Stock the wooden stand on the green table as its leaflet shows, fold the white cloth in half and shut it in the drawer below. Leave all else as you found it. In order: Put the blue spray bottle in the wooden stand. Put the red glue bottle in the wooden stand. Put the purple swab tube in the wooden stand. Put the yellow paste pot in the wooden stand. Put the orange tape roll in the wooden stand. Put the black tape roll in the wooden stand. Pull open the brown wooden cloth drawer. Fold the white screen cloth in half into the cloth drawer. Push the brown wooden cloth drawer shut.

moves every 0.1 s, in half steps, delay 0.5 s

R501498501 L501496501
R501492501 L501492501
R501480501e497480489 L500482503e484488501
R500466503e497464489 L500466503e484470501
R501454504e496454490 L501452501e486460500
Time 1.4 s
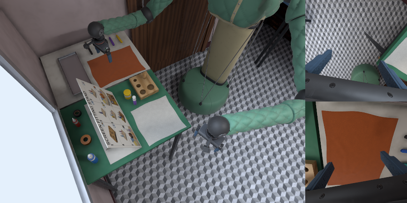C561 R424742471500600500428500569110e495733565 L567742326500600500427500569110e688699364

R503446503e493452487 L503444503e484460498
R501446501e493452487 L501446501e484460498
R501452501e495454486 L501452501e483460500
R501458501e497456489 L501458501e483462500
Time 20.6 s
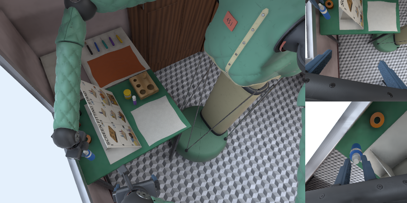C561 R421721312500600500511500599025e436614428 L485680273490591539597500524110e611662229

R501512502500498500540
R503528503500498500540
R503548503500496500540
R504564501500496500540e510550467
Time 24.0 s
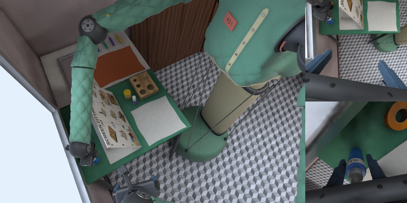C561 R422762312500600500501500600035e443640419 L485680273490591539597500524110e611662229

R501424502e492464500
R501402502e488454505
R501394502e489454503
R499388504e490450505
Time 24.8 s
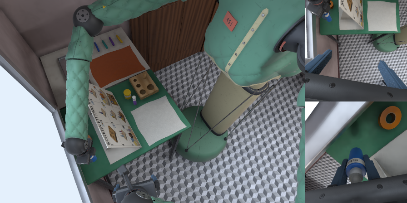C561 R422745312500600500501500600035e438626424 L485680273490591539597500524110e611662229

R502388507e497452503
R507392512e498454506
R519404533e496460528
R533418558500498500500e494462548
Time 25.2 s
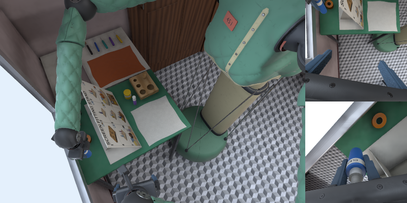C561 R422723312500600500501500600035e436615428 L485680273490591539597500524110e611662229

R545452578500494500500e494476563
R554480591501494498500e495490567
R556496598501494498500e496496568
R555502596 L501498502
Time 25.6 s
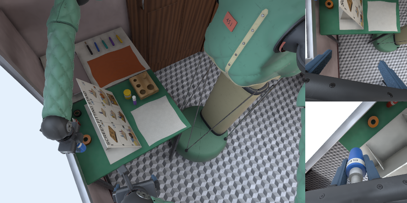C561 R423697313500600500501500600035e434599436 L485680273490591539597500524110e611662229

R557510594502496499500
R557518594502494499500
R557528594e503516566
R554536591500498500500e505518560
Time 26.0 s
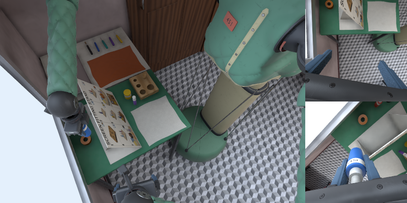C561 R432689328499600499498501600035e433593450 L485680274490591539597500524110e611662229

R553544589500498500500e506526556
R550550584e507532554
R549556581e507532546
R545558578e508534542
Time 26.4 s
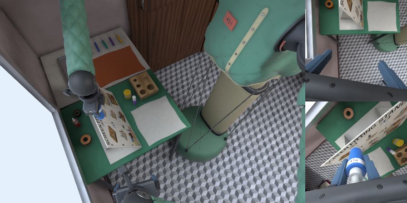C561 R445691350499600500494500600035e434593472 L485680273490591539597500524110e611662229

R547562579e509536547
R548564577e510540545
R546560576
R547562579
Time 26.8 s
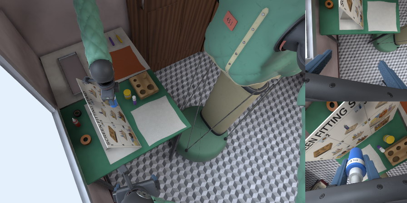C561 R456702369499600500493500600035e436599485 L485681274490591539597500524110e611662229

R544558576
R547562579e518538543
R546562576e518534537
R547564575e519536541
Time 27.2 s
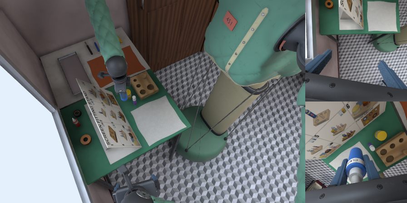C561 R467716386500600500493500600035e439606497 L485680274490591539597500524110e611663229

R543564567e519540535
R537562559e518540524
R523554536e513540519
R511542518e513544512
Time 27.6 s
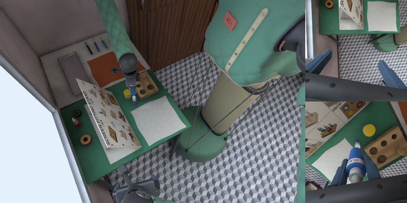C561 R476730402500600500493500600035e443615509 L485680274490591539597500524110e611662229

R505522506e507530504
hold
hold
hold
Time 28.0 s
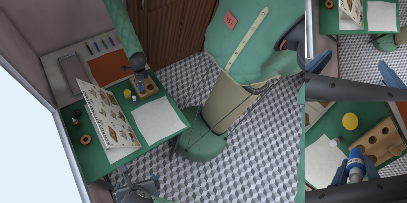C561 R485744416500600500493500600035e448624516 L485680274490591539597500524110e611662229

hold
hold
R502498499
hold
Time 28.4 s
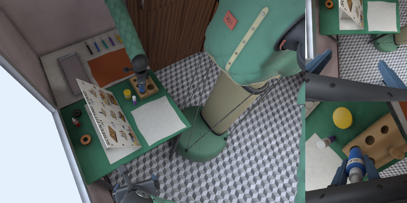C561 R485749417500600500493500600035e449627518 L485680274490591539597500524110e611662229

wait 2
R506506500
R508516500e502522494
R506522500e507532498
R506524502e506530500
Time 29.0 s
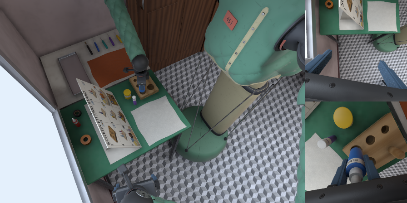C561 R485749417500600500493500600035e449628517 L485680274490591539597500524110e611662229

R504526501
R502526501
R502522501
R502514501
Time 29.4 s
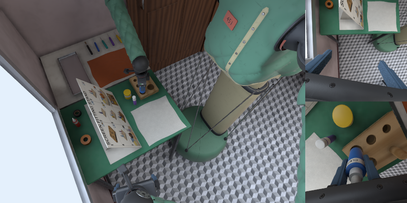C561 R486752417500600500493500600035e450632518 L485680274490591539597500524110e611662229

R502508501
hold
hold
hold
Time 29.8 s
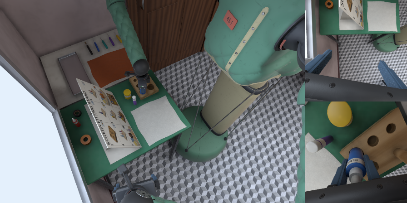C561 R486758417500600500493500600035e451636517 L485680274490591539597500524110e611662229

R502498501500500500518
hold
hold
hold
R502486501
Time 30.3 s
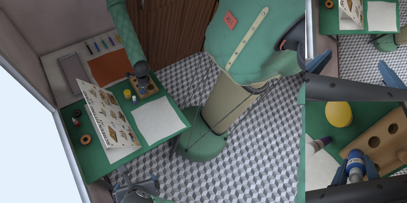C561 R486760417500600500493500600035e451637517 L485680274490591539597500524110e611662229

R502468501
R501444502e497470510
R504418501e497456516
R495402496500498500500e498448520
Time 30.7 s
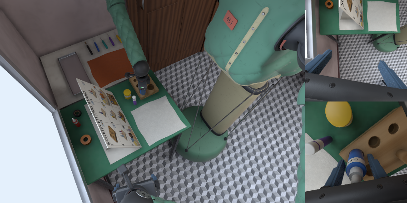C561 R486760417500600500493500600053e451637516 L485680274490591539597500524110e611662229

R479402487500494500500e496448513
R457414477501490498500e490450497
R436428464501486498500e484454478
R421442456500482500500e480460471
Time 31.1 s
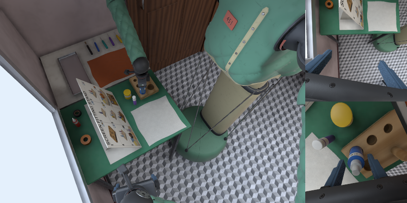C561 R486748417500600500493500600053e451630520 L485680274490591539597500524110e611662229

R418444453500480500500e478464462
R420444455500482500500e479464460
R423444456500482500500e480468463
R421444456499482502500e479468458
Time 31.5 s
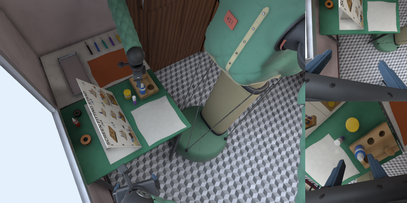C561 R477730412500600500486500599053e450619522 L485680274490591539597500524110e611662229

R421444456499482502500
R420446455500480500500
R416450454500480500500
R416458454499482502500e477478445 Le486504504
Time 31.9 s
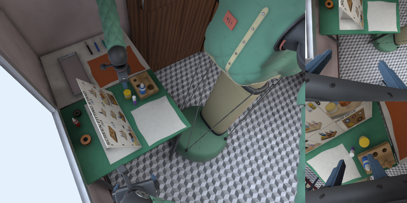C561 R458718401501600500472500596053e446611516 L485680274490591539597500524110e611662229

R412462451499486502500e477482439
R412470451500492500500e477490437
R411478450e477496430
R409484450
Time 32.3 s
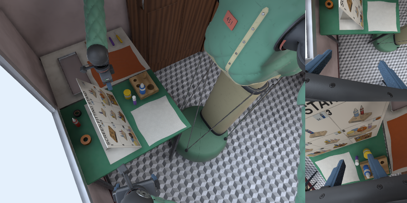C561 R440707391501600500458501591053e443605509 L485680274490591539597500524110e611662229

R409492450
R409506450e478518418
R416526454e480522413
R427548459
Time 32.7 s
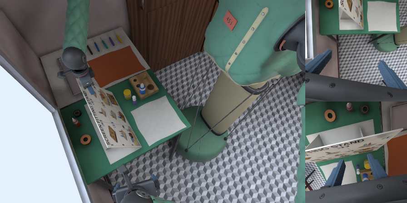C561 R420700380501600500451501587053e439601498 L485680274490591539597500524110e611662229

R443576468
R464592481
R483602493e498564445
R495606503e499562448
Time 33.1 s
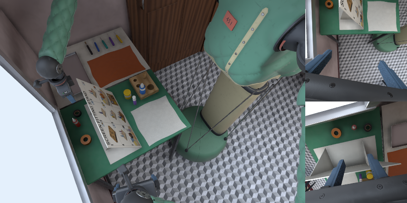C561 R400702368501600500451501587053e435603483 L485680274490591539597500524110e611662229

R501604502e502564451
R503588503
R503562503
R503536505
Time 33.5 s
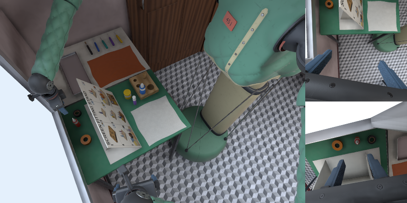C561 R390721363501600500451501587053e434614472 L485681273490591539597500524110e611662229

R503514503499500502500
R503502503
hold
hold
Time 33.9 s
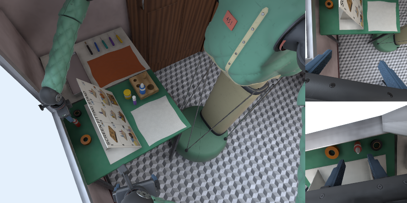C561 R390741363501600500451501587053e434624467 L485680274490591539597500524110e611662229

hold
R499512504
R496530507
R498550508e505540464
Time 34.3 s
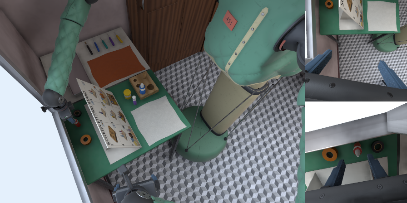C561 R390743363500600500451500587053e434626467 L485680274490591539597500524110e611662229

R501564504e506548458
R503564503e508552459
R501550502
R502536501
R501524502
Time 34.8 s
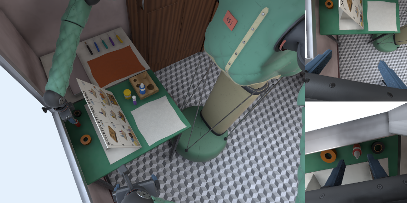C561 R390748364500600500451500587053e435629465 L485680274490591539597500524110e611662229

R501510504
hold
hold
hold
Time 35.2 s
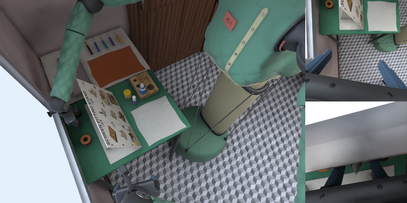C561 R390761364500600500451500587053e436637461 L485680273490591539597500524110e611662229

hold
R501496502500500500460
R501496502500500500460
R501498502500500500460
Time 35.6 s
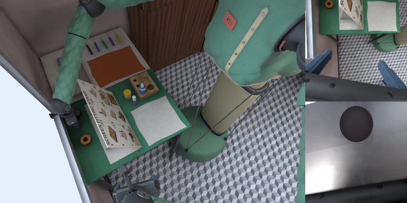C561 R390764364500600500451500587053e437638460 L485680274490591539597500524110e611662229

R501498502500500500472
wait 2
R501486502
R501466502
R501440502e494476498
